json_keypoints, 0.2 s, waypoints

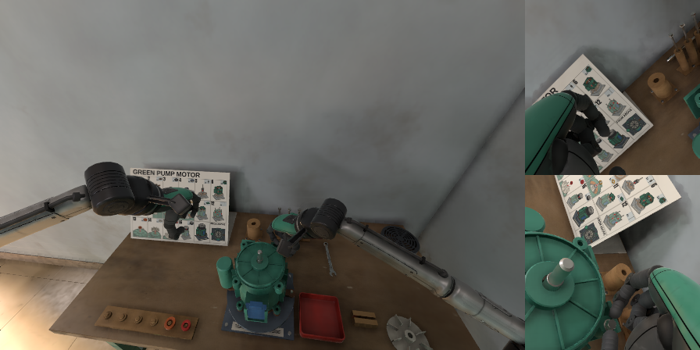R 438 -8 211, 0 -1 -100, 71 71 -1, 6, tips 18 33 106, 20 61 108, 7 45 71, -10 41 63, -21 40 57. L 401 230 318, 1 -1 -100, -99 15 -1, 21, tips 17 -22 106, 17 -72 107, 7 -43 74, -10 -40 66, -21 -39 60. Base. Camera 98 9 692, 82 9 -57, 11 -99 0
{"right": {"points": [438.4, -6.8, 330.6, 429.1, -16.7, 210.7, 447.2, 1.3, 210.5], "thumb": [17.7, 32.5, 106.1], "index": [20.3, 61.4, 108.5], "middle": [6.8, 44.6, 70.5], "ring": [-9.7, 41.3, 62.6], "little": [-21.1, 40.3, 56.6]}, "left": {"points": [400.3, 231.0, 437.6, 380.9, 233.4, 317.5, 421.1, 227.3, 317.7], "thumb": [16.5, -21.6, 106.1], "index": [16.7, -71.6, 107.3], "middle": [6.7, -43.1, 73.7], "ring": [-9.9, -40.3, 66.2], "little": [-21.4, -39.4, 59.6]}, "base": [0.0, 0.0, 0.000]}

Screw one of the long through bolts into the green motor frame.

{"right": {"points": [438.0, -6.1, 330.9, 429.9, -14.9, 211.0, 445.7, 0.9, 210.8], "thumb": [7.7, 34.5, 106.1], "index": [28.3, 58.4, 108.5], "middle": [6.8, 44.6, 70.6], "ring": [-9.7, 41.2, 61.9], "little": [-20.9, 40.3, 56.7]}, "left": {"points": [399.8, 231.9, 437.5, 380.2, 234.2, 317.4, 421.1, 228.0, 317.7], "middle": [6.7, -43.9, 73.2], "ring": [-9.9, -40.0, 65.5], "little": [-20.9, -39.5, 59.0]}, "base": [-0.2, 0.2, 0.000]}
